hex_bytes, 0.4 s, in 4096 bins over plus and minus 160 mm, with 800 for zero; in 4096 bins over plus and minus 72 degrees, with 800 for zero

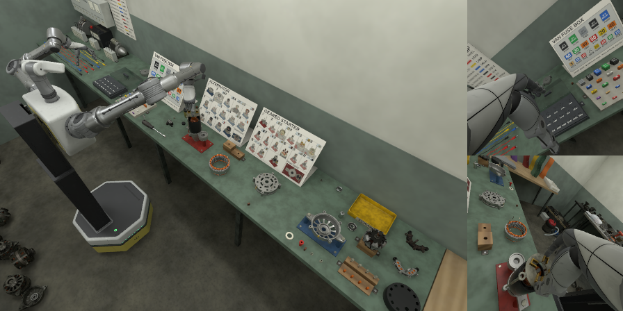R -223 996 1211, 0 100 0, 3 0 -100, 39, tips 12 13 134, 16 88 136, 7 48 67, -11 47 60. L -995 950 1669, 0 100 0, -66 0 -75, 104, tips 9 10 133, 25 -112 135, 6 -113 135, -11 -113 131. Base. Camera 1254, 1 76 66, 100 -2 0

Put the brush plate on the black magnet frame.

80A80187C8077F9805C4A800800800800800800800800800800800800800800800800800800000800800800800800800800800800800800800800800800
